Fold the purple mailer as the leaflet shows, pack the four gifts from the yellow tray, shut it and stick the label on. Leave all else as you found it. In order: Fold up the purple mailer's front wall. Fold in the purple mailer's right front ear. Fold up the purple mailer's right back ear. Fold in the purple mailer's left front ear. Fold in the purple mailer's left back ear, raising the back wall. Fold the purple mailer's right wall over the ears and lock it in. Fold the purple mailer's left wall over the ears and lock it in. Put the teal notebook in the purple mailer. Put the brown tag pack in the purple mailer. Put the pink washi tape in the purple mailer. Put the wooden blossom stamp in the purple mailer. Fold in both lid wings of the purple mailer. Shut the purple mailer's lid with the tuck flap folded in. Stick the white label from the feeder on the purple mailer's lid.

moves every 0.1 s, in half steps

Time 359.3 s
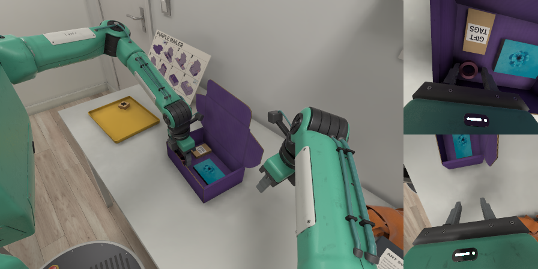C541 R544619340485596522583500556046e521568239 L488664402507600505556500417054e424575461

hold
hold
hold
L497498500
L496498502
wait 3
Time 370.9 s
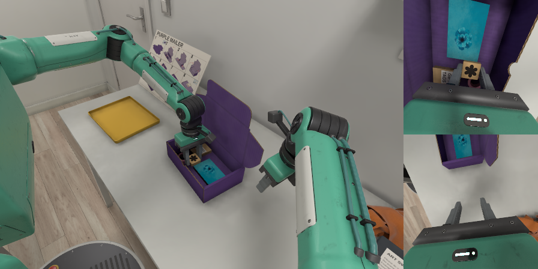C541 R544619340486596522583500556046e521568239 L497662397505600492416500445040e426578459

L496522502500500500508
L496516502
hold
hold
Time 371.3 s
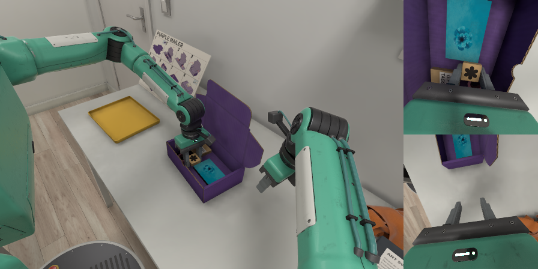C541 R544619340485596522583500556046e521568239 L497664398505600492416500445040e426579459

hold
hold
L497502500500500500510
L497502500500500500509
L497500500
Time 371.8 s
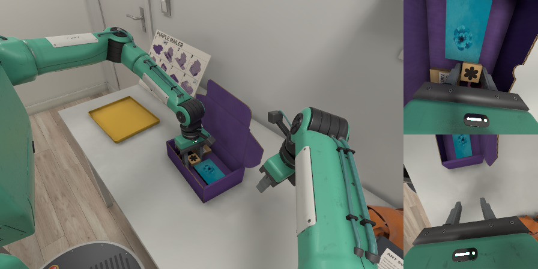C541 R545619340485596522583500556046e521568239 L497664398505600492416500445049e426580459

hold
hold
hold
hold
R497498500500500500494 L499470502
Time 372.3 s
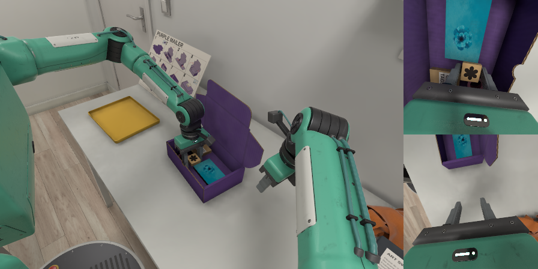C541 R545619340485596522583500556046e521568239 L497664398505600492416500445049e426580459

L499440502
R497498500 L497424500
L496422499
L496418505e494456508
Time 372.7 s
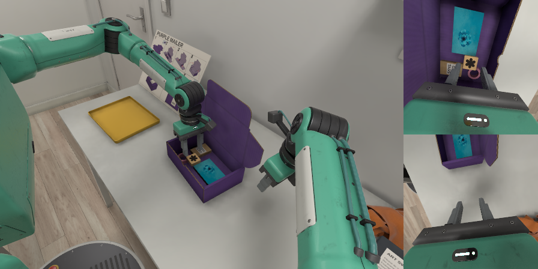C541 R544619340485596522583500556040e521568239 L497647398505600492416500445049e425573461

L491420514
L481422531
L470426551498500499500
L463426568497500497500
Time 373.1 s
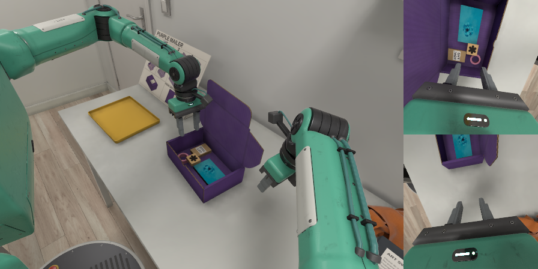C541 R545619340485596522583500556040e521567239 L492630406506599491416500445049e417564466

L458428577497500497500e425466536
L457430579
R500496503502500501500 L460432576498500499500
R507494519515500510500 L476440572496500499500
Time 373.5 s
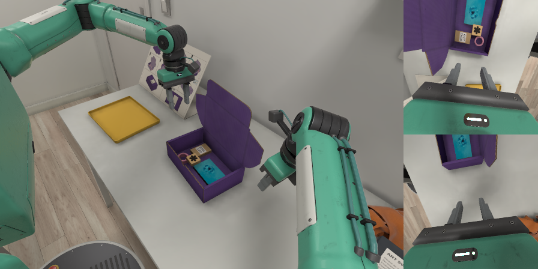C541 R545619341484596524583500556040e521568240 L484615424508599490416501445049e399557474

R515492538529500519500 L499452567496500499500
R525488555541502526500 L535466561497500497500
R528486563548502530500e504546527 L561478554497500497500e533494489
R526488559546502529500e504544529 L569486542e547494485
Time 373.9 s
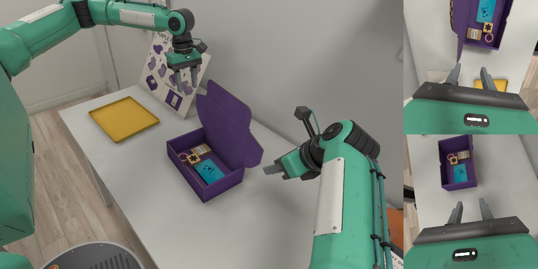C541 R550617354466579551583500555040e522576243 L493608437509599486416500445049e397556474

R521488546538502524500 L561490533498500499500e548502483
R508490525521502512500 L534494518e530504489
L507498504e508502496
R496496499
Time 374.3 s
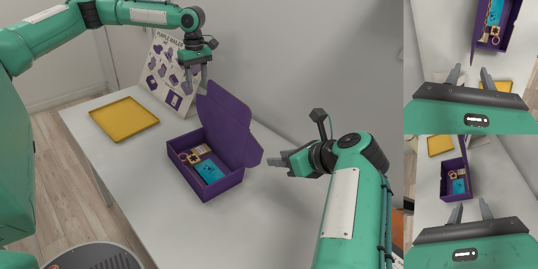C541 R552616359460568561584500555040e522581246 L499608440509598485416500445049e403556472

R496498499500500500500
hold
R500500500 L500500500
L500500500
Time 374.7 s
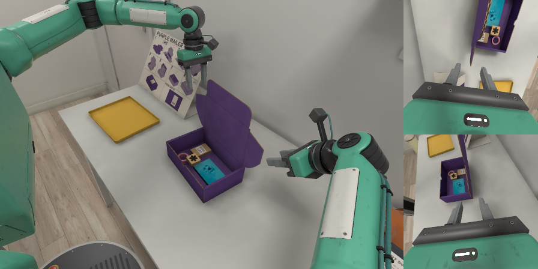C541 R552616359460568561584500555040e522581246 L499608440509599486416500445049e403556472

hold
L498498499
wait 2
R488514514 L500516494500500500491
R477528528 L502534491
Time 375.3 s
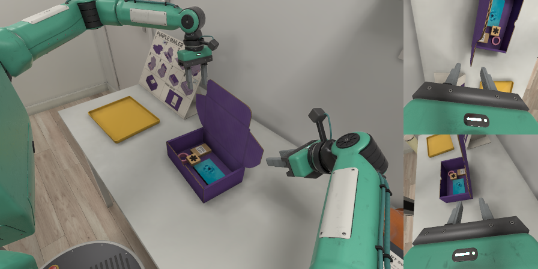C541 R551617360460568561584500555040e522582247 L500609440509599486416500445049e404556472

R472536536 L502544491
R472534536 L501542490
R472534534 L501542490
R474530531 L501536490e511514496
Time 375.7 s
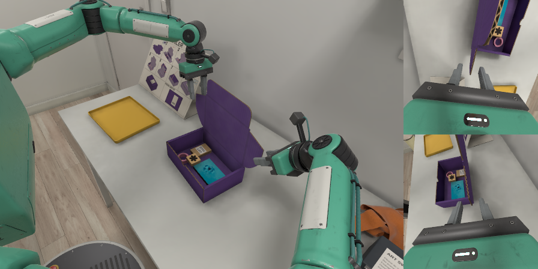C541 R546625368460568561584500555040e522586251 L501619438509599486416500445040e405561472

R485518518 L501522493e508504496
hold
hold
hold
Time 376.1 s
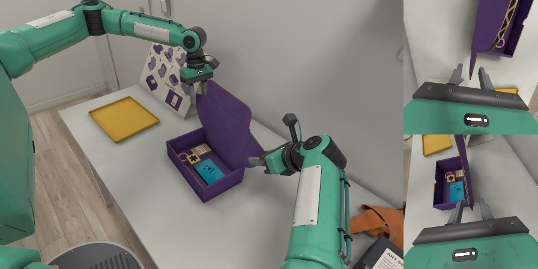C541 R544628370460568561584500555040e522588253 L501622437509599486416500445040e406561472

hold
hold
L496498499
R497496500
hold
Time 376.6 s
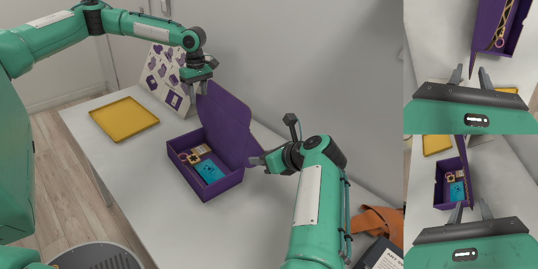C541 R544627370460568561584500555040e522587253 L501622437509599486416500445040e406561472

hold
hold
R498498499500500500460 L498498499500500500460
hold
hold
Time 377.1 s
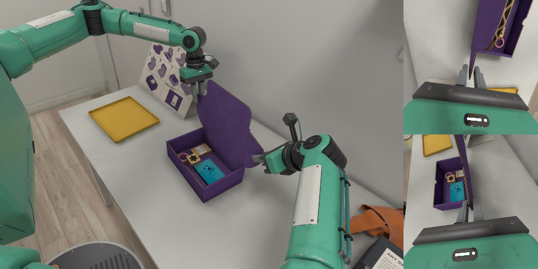C541 R544627370460568561584500555003e522587253 L501622437509599486416500445005e406561472

hold
hold
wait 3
R490498497500516500500 L492498494500484500500
R482500493500534500500e493490455 L486498488500464500500
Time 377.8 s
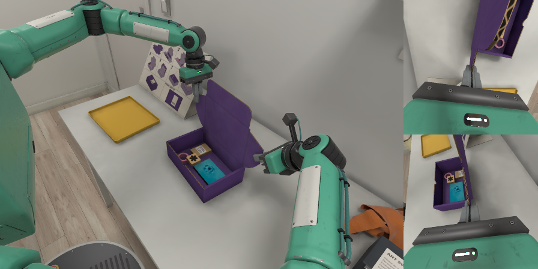C541 R544627370463568563586500550002e522587251 L500622437510599486419500441002e405561472

R476500491498546499500 L483498483500454500500
R476500491498550499500 L484498481500450500500
R475502495497552500500 L487498481500448500500
R474502497497554500500 L488498480500446500500
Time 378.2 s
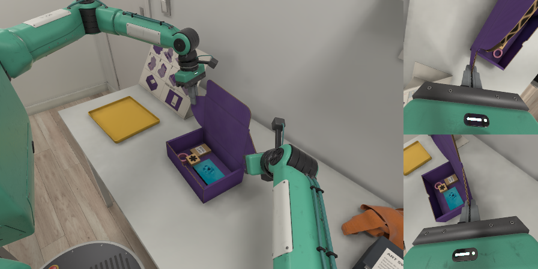C541 R539627369489568573599500515002e520583238 L497622433515599491446500416002e402560473

R473504498497552500500 L490498478500446500500e504492498
R473504501497550500500e498510499 L491498479500446500500e508488496
R473506504497550500500e498538512 L494498479500446500500e512490495
R475508505499552502500 L497498476500446497500e512494495
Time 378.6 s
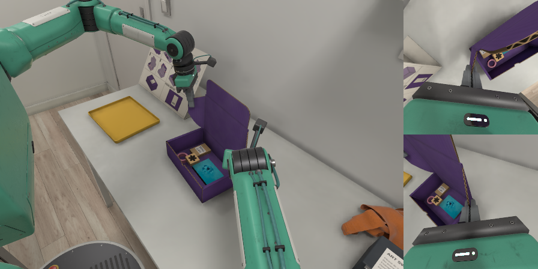C541 R534627369519567572597499475002e519583236 L495622429518598498484501401002e403558473

R475508508499552502500 L497500476500446497500
R477508509500552500500 L498498475501448496500
R480510512500550500500 L499500476501448496500
R478510513501550498500 L502500476501448496500
